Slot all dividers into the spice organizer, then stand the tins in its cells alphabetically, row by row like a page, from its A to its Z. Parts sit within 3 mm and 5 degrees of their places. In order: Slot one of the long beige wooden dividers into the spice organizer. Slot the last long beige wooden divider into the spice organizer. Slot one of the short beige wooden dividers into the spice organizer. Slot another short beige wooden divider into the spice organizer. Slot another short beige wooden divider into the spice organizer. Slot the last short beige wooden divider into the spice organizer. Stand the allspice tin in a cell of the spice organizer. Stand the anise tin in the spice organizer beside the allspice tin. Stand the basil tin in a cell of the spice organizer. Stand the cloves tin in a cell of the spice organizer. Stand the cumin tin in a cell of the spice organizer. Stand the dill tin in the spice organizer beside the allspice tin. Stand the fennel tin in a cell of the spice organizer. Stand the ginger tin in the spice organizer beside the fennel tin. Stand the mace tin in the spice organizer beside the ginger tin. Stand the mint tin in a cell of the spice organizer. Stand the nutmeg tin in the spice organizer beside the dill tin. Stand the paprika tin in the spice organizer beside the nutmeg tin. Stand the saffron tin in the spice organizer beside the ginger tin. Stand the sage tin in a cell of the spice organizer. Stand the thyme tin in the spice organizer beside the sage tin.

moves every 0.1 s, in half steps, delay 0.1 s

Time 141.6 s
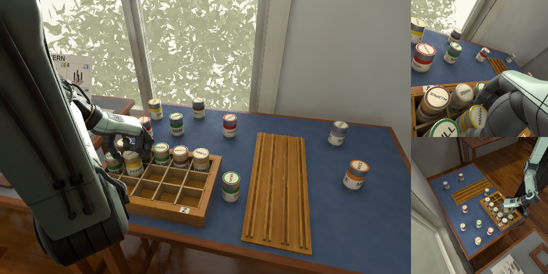C537 R439623391502600498589499545042t521525648i531585650m508586650r486552567e456569300

R500516500t500503500i500499500m500499500
R500508500t500499500i500501500m500501500
hold
R500500500t500499500i500501500m500501500
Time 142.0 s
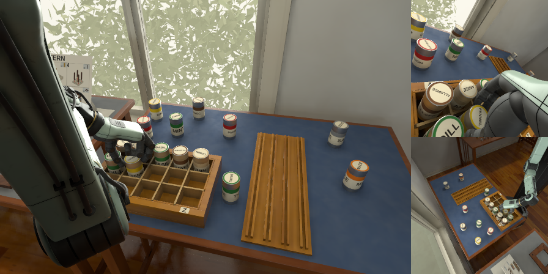C537 R439627391502600498589499545045t520523648i531587650m508588650r486552567e456569300

Ri500501500m500501500
Rt500497500i500503500m500503500
R500498500
R500488500t500498500i500503500m500503500r500499502
R500476500r500498506
R500464503t499497500i499505500m500504500r500497508
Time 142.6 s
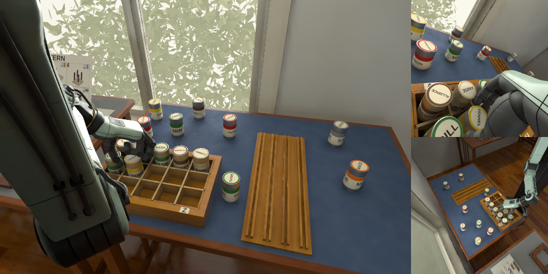C537 R439625391502600498589499545051t520520648i531590650m508591650r486551568e456569300

R500458514500498500500r500498508
R501460537500492500500r500499506
R501468562500482500500i500501500r500500504
R501478583500474500500
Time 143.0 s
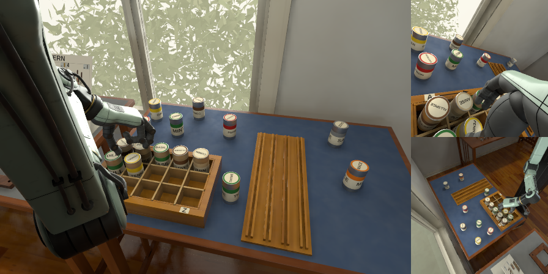C537 R439617395501600499588499547057t520518648i530594650m508595650r486548577e455569302

R502486596500470500500
R502490602501468501500r500500501
R502492602501468501500
R502492602503466500500
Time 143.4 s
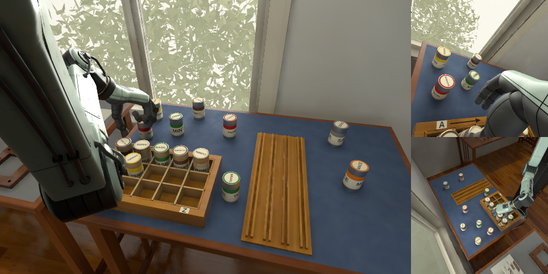C537 R440613418501600498574500568058t520518648i531594650m508595650r486548580e451567314

R502492602504466501500
R502494602503466503500
R502494602501466501500
R501494603503468500500
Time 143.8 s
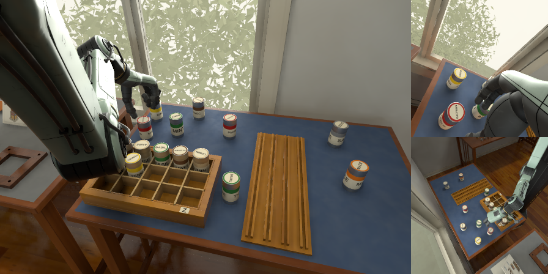C537 R440612440501600498554501584058t519518648i531594650m508595650r486548580e450563328

R501494603504468501500
R502494602503466503500
R502496599503468503500
R502498588503474503500
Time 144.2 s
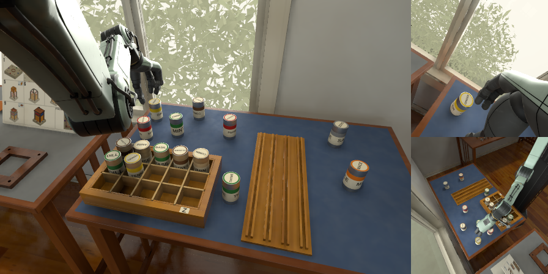C537 R441611463501600499531501595058t519518648i531594650m508595650r486548580e450554346

R500500572501482501500
R500502552503490500500
R498502531
R499504513501498501500
